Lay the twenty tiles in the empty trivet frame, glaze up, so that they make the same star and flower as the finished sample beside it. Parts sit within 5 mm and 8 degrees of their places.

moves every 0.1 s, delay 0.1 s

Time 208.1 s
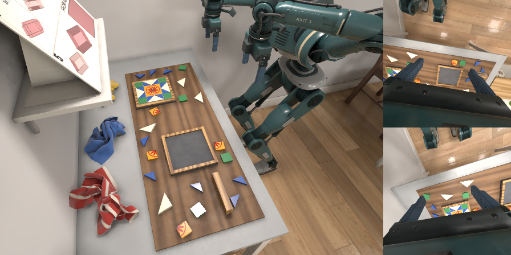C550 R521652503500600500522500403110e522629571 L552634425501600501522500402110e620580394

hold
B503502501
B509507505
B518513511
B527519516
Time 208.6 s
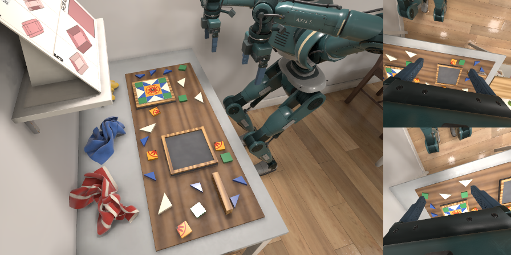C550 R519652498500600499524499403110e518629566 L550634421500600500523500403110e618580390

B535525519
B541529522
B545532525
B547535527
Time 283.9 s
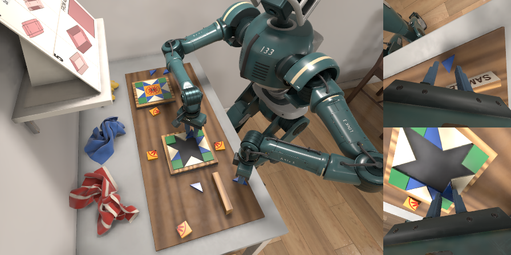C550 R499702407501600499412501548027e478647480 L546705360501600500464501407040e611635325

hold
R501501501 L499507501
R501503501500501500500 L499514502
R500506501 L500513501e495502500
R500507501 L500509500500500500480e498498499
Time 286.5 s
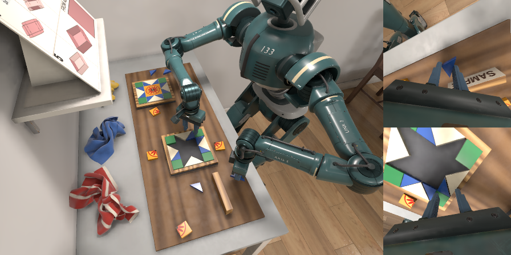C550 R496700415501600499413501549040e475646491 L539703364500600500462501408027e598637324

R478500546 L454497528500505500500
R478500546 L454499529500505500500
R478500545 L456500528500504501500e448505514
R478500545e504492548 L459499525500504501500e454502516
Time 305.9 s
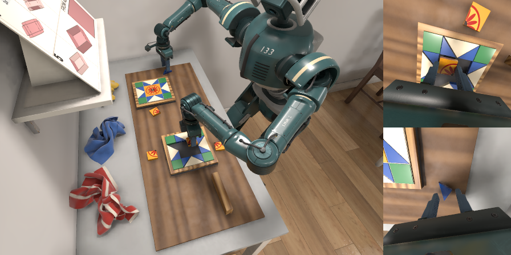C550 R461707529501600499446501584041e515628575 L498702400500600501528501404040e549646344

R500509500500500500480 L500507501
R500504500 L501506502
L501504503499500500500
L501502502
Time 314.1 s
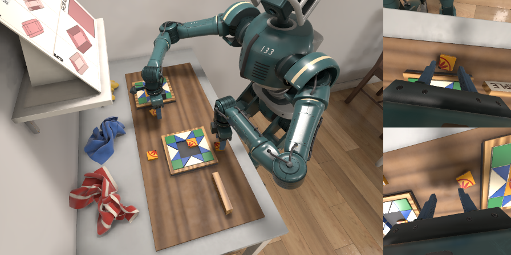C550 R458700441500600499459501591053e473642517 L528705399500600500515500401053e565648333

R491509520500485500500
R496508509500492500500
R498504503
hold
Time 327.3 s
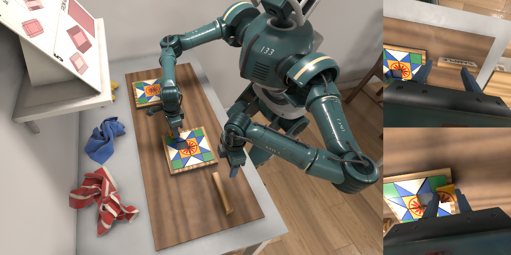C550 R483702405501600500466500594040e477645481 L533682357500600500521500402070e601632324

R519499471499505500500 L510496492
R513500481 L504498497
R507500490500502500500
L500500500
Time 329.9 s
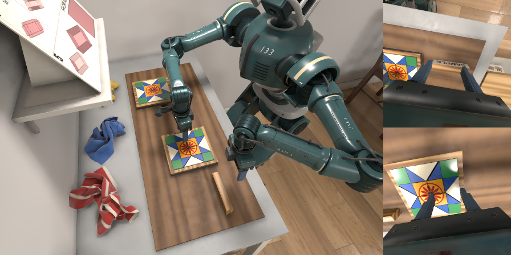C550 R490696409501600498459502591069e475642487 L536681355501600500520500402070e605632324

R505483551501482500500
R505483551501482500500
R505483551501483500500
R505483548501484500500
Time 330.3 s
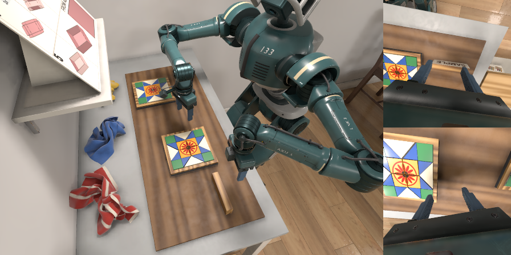C550 R492688432500600499437501577070e472638508 L536681355501600500520500402070e605632324

R505485545501485499500
R504488536501488499500
R503492525501492500500
R501495513501495500500
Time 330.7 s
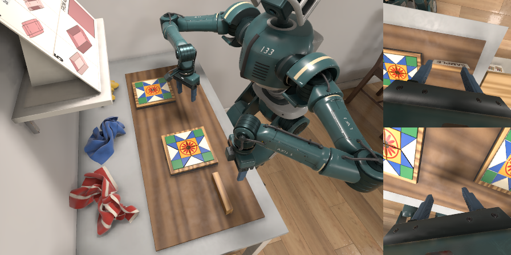C550 R494682449500600499423501563070e473636523 L536681355501600500520500402070e605632324

R500498505
hold
hold
hold
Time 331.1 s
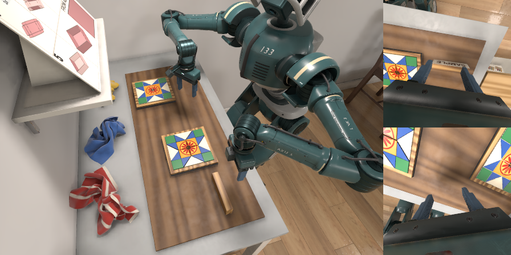C550 R494681452500600500421501561070e474635524 L536681355501600500520500402070e605632324

hold
hold
hold
hold
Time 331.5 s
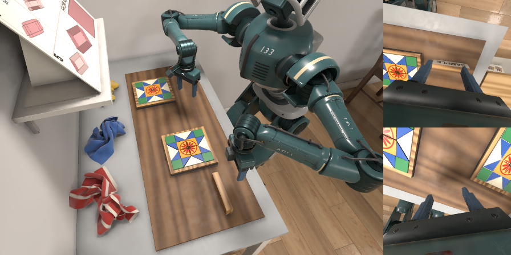C550 R494681452500600500421501561070e474635524 L536681355501600500520500402070e605632324

hold
hold
hold
hold
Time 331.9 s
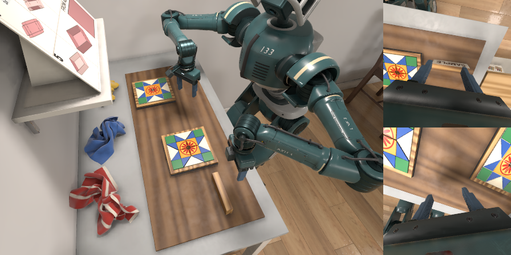C550 R494681451500600500421501561070e474635524 L536681355501600500520500402070e605632324

done
